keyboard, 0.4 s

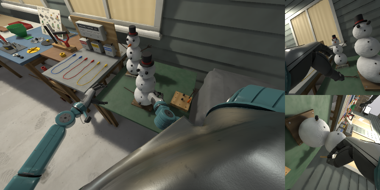R 106 469 351, 53 40 75, -82 2 57, 4, tips 15 34 124, 18 60 126, 7 45 63. L -225 463 340, 54 65 54, 3 62 -78, 85, tips 15 3 125, 21 -97 125, 4 -96 125. Base. Head -33 54. Camera 702, 0 81 59, 100 0 0

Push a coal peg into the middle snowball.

R> a78 r40 s14 i12 q5 l7 x4 thumb 1 0 0
